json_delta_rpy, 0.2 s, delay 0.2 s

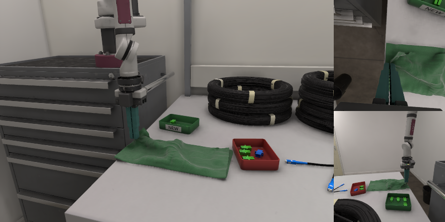R 361 -73 798, 1 0 -100, 73 68 1, 2. Camera 978 -285 1085, -84 44 -32, 47 88 -3

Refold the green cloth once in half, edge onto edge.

{"arm": {"position": {"x": -2.3, "y": -2.4, "z": -1.4}, "rotation": {"roll": -0.2, "pitch": 0.1, "yaw": 1.8}, "grip": 0.00}}
